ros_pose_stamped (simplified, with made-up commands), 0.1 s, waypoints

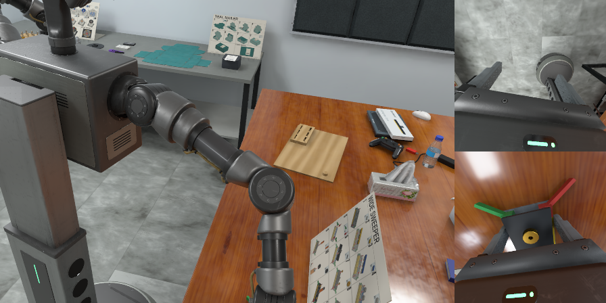R -120 -716 18, 1 1 -100, -25 97 1, 90. L 401 476 314, 0 0 -100, 0 -100 0, 110. Base. Camera -631 -810 975, 77 36 -53, 46 -88 7
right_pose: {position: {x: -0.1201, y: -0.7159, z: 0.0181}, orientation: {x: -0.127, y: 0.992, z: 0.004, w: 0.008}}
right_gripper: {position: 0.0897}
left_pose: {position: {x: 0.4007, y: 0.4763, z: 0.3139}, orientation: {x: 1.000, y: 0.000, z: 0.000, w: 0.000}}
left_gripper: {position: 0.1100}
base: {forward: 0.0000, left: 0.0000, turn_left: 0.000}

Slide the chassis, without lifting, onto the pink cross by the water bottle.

right_pose: {position: {x: -0.1245, y: -0.7187, z: 0.0161}, orientation: {x: -0.130, y: 0.992, z: 0.001, w: -0.002}}
right_gripper: {position: 0.0797}
left_pose: {position: {x: 0.4010, y: 0.4760, z: 0.3136}, orientation: {x: 1.000, y: 0.000, z: 0.000, w: 0.000}}
base: {forward: -0.0005, left: 0.0000, turn_left: 0.000}
